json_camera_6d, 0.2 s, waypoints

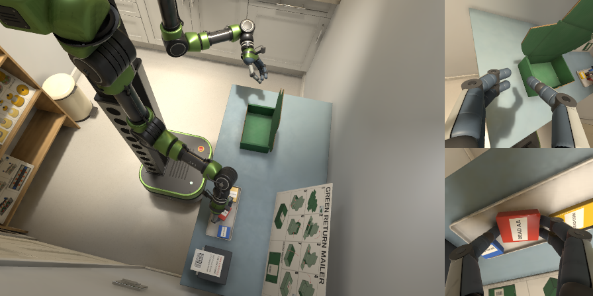R 1 274 1174, 11 47 88, 52 -78 35, 59, tips 0 -38 145, 12 39 146, -12 38 147. L 187 -334 1307, 50 81 30, -53 56 -64, 26, tips 0 22 146, 12 -21 147, -12 -21 147. Base. Camera 2105, 1 -41 -91
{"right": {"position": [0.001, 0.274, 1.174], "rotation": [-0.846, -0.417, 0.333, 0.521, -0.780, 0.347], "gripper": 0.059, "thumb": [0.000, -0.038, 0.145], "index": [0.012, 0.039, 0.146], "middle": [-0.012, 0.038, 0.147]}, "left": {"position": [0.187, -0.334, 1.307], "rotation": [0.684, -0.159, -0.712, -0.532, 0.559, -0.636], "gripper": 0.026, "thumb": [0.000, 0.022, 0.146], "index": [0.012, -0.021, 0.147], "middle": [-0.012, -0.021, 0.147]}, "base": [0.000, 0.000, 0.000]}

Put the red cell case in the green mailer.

{"right": {"position": [0.001, 0.271, 1.167], "rotation": [-0.846, -0.417, 0.332, 0.521, -0.777, 0.353], "gripper": 0.044, "thumb": [0.000, -0.025, 0.143], "index": [0.012, 0.026, 0.145], "middle": [-0.012, 0.024, 0.145]}, "left": {"position": [0.187, -0.334, 1.307], "rotation": [0.685, -0.158, -0.712, -0.532, 0.560, -0.636], "gripper": 0.026, "thumb": [0.000, 0.022, 0.146], "index": [0.012, -0.021, 0.147], "middle": [-0.012, -0.021, 0.147]}, "base": [0.000, 0.000, 0.000]}
